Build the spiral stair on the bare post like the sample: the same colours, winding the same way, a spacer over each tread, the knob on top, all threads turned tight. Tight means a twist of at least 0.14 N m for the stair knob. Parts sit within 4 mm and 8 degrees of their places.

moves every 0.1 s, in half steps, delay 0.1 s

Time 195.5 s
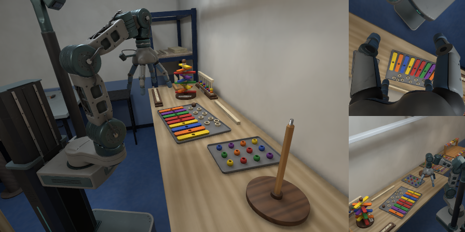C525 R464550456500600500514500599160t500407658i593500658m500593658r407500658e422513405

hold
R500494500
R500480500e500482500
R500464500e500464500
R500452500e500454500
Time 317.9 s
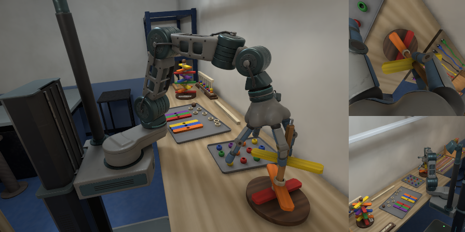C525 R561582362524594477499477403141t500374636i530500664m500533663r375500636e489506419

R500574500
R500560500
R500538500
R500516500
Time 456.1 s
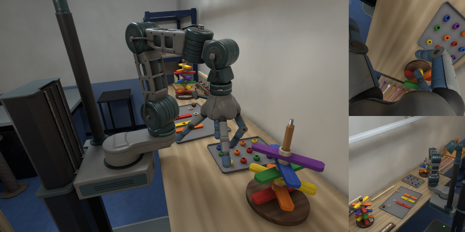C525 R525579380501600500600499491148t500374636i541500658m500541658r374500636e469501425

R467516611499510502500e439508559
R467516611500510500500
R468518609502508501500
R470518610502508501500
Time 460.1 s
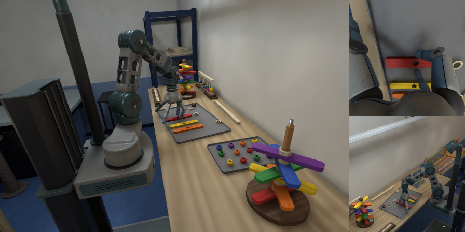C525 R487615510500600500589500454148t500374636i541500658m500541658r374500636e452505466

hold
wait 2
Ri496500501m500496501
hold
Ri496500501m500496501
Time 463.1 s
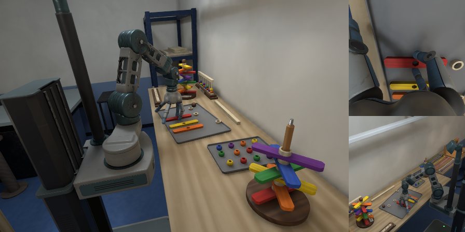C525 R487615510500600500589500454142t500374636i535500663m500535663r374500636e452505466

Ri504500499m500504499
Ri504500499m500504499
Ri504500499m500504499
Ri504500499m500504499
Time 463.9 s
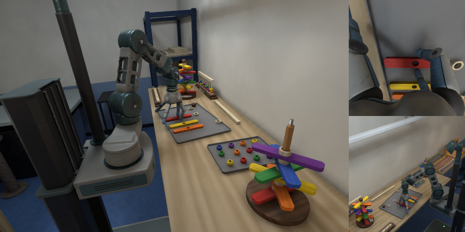C525 R487615510500600500589500454151t500374636i544500661m500543661r374500636e452505466

R500492500i500500499m500500499
R500480500i499500499m500499499
R500474500i498500499m500498499
R501478498i498500499m500498499
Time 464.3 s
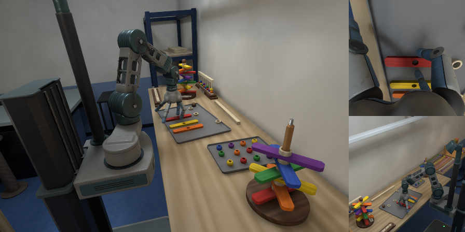C525 R487613511500600500589500454152t500374636i545500660m500545660r374500636e451504465

R500492500500502500500i498500499m500498499
R500514500500504500500i498500499m500498499
R498528499i498500499m500498499
R498528499m500499499
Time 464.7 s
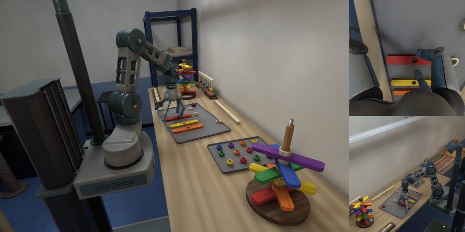C525 R487611511500600500588500453150t500374636i543500659m500542659r374500636e451504465

R500516500i499500499
R500506500
hold
hold
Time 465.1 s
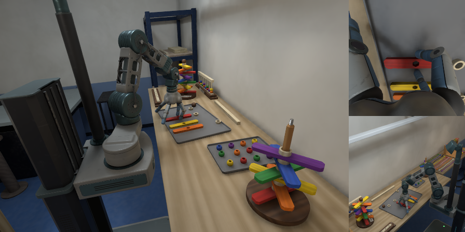C525 R487615510500600500588500453149t500374636i541500658m500541658r374500636e452505466

Ri496500501m500495500
Rm500496501
Ri496500501m500496501
Ri496500501m500496501
Ri496500501m500496501
Ri496500501m500496501
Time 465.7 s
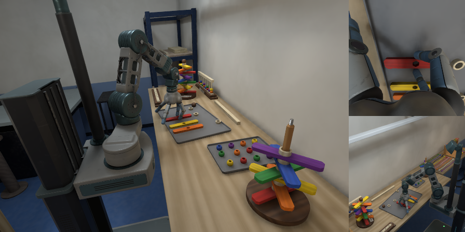C525 R487615510500600500588500453144t500374636i537500659m500537659r374500636e452505466

Ri496500501m500496501
Ri496500501m500496501
Ri496500501m500496501
Ri496500501m500496501
hold
Ri496500501m500496501
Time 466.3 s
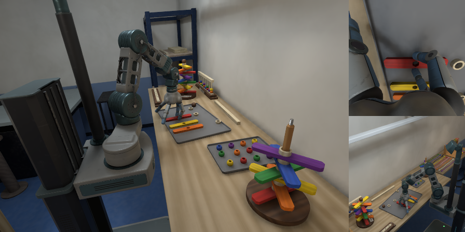C525 R487615510500600500588500453140t500374636i533500661m500532661r374500636e452505466

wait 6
R500500500
hold
R500498500
hold
R501498498
R501492498
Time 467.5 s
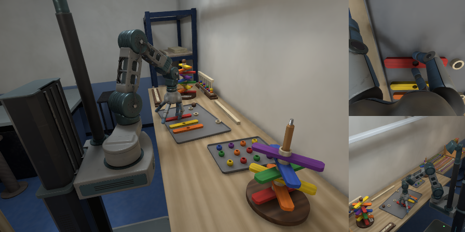C525 R487615511500600500588500453140t500374636i532500663m500532663r374500636e452505466

R500486500
R500482500
R500482500
R500486500
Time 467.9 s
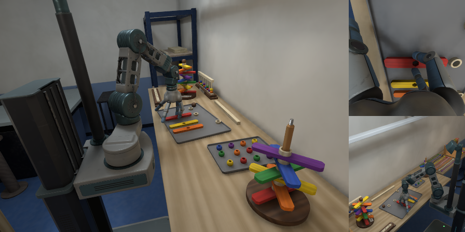C525 R487612510500600500588500453139t500374636i532500663m500532663r374500636e451504465

hold
hold
hold
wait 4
R502482496
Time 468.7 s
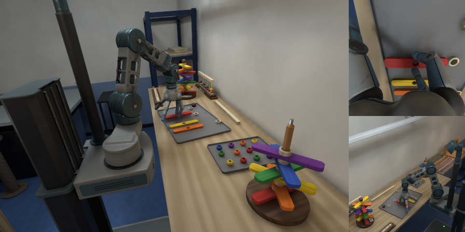C525 R487611510500600500588500453139t500374636i532500663m500532663r374500636e450504464

R505464489
R518452467
R531450439
R541452418
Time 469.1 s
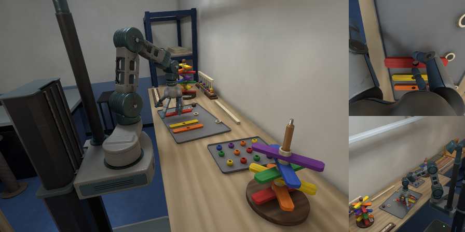C525 R488605508500600500588500453139t500374636i532500663m500532663r374500636e448502460

R546454407
R550456404
R550456404
R550456404
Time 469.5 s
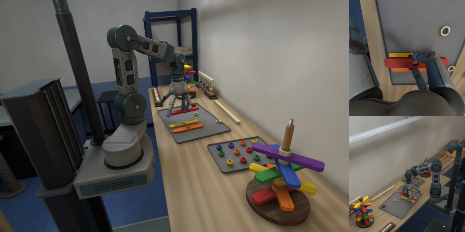C525 R498595489500600501588500453139t500374636i532500663m500532663r374500636e445500449

R548456403
R550456404e495502487
R550456404498498499500
R550456404
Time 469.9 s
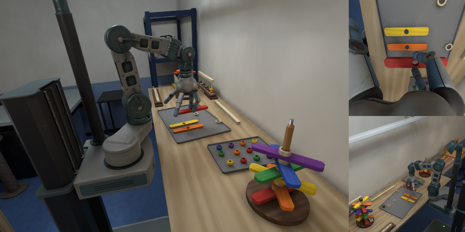C525 R508586469500600501588500453139t500374636i532500663m500532663r374500636e443501443

R551456402
R551456402
R550456404
R548456403
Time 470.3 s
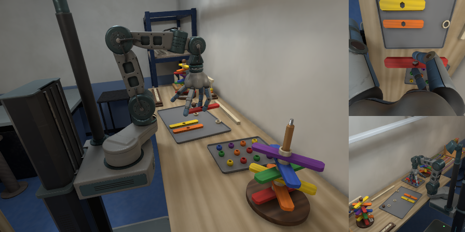C525 R518576449501600501589500454139t500374636i532500663m500532663r374500636e446501441

R549456401
R550456404
R550456404
R550458404
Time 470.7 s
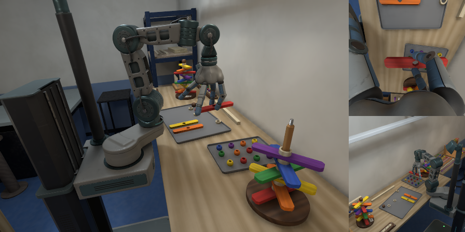C525 R528567429500600501589500454139t500374636i532500663m500532663r374500636e456501438

R550456404500498500500
R549456406
R550456404498500499500
R550456404
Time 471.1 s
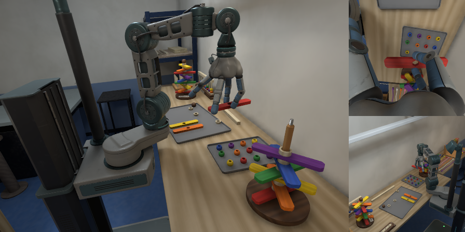C525 R538558409500600500589500455139t500374636i532500663m500532663r374500636e470500431

R550456404
R548458403
R549460401500500500500
R550466400
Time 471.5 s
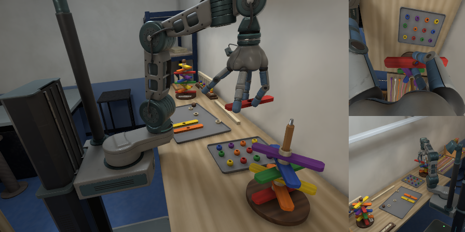C525 R548549389500600500589500455139t500374636i532500663m500532663r374500636e485501419

R552474399
R552482399
R552490399
R548500408501498498500
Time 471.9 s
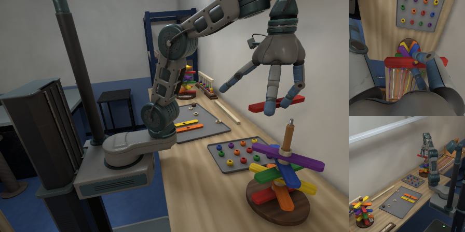C525 R559543368499600500589501455139t500374636i532500663m500532663r374500636e501506400

R542506420
R531506444
R520506467
R509504486
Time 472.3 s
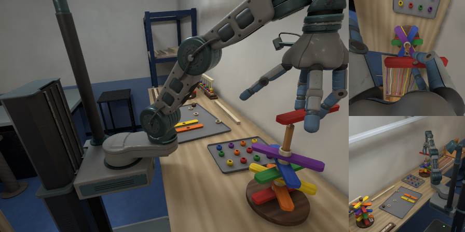C525 R567543351500600500590501456139t500374636i532500663m500532663r374500636e514514383

hold
hold
hold
hold
R500498500
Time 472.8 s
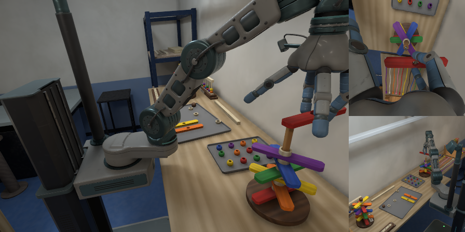C525 R568544350500600500590500456139t500374636i532500663m500532663r374500636e515515381

hold
hold
hold
R488502507
R474504517
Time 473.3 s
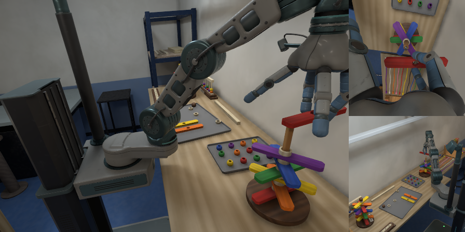C525 R568543349500600500590500456139t500374636i532500663m500532663r374500636e515515381

R461504526
R459508527
R469518519
R484526510
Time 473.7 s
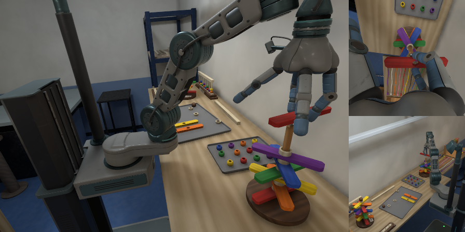C525 R562545354500600501590500456139t500374636i532500663m500532663r374500636e507509390

R494528504
R499524502
R500520500
R500518500
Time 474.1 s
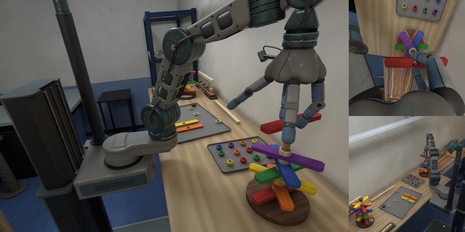C525 R559550355500600500590500456139t500374636i532500663m500532663r374500636e503507394

hold
R500502500
hold
hold
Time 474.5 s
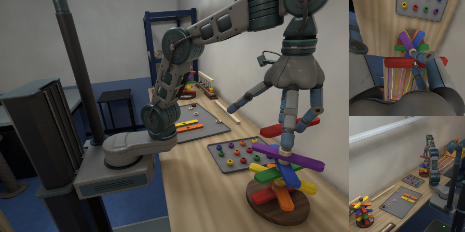C525 R560553355500600500590500456140t500374636i532500663m500532663r374500636e503507395

R500518500
R500538500
R500558500
R500566500e489494508
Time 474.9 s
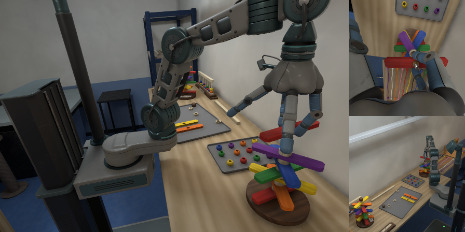C525 R560556355500600501590500456140t500374636i532500663m500532663r374500636e502507396

R500556500
R498538499
R499518502
Ri496500499m500495499
